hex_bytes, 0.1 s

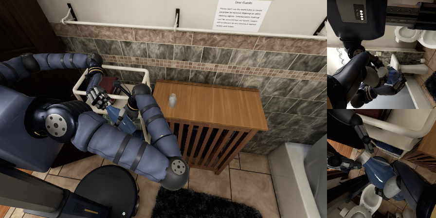R -225 626 385, -57 54 -61, -7 71 70, 28, tips 17 21 121, 24 65 122, 5 63 124, -11 72 121, -27 90 109. L -268 554 452, 61 61 -51, 42 30 85, 27, tips 16 -25 124, 21 -68 125, 5 -67 124, -13 -62 122, -28 -64 109. Camera 766, -2 79 61, 100 2 0

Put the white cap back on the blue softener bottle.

800800800800800800DBD8008008008008008008008008008008008008008008007FD80680A80A804A60DF2800800800800800800800800800800800800800800800
